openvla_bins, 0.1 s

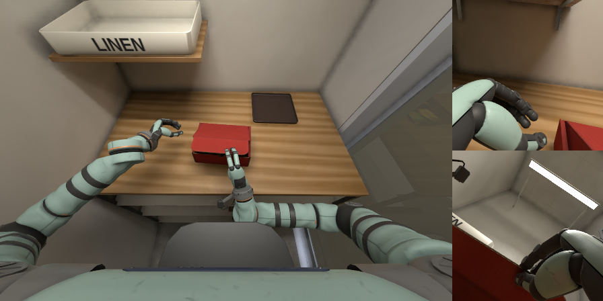R 8 7 488, -26 -84 48, -1 -50 -87, 0, tips 13 38 102, 17 47 105, 1 47 104. L -172 -77 564, 69 1 73, 44 79 -42, 16, tips 13 -25 104, 18 -54 105, 3 -54 105. Base. Head 0 52. Camera 1389, 0 -54 -84

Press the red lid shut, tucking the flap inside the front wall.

128 128 128 128 128 128 0 128 128 128 128 128 128 128 128 128 128 121 132 132 129 141 43 128 125 127 128 130 127 128 128 127 128 128 128 128 128
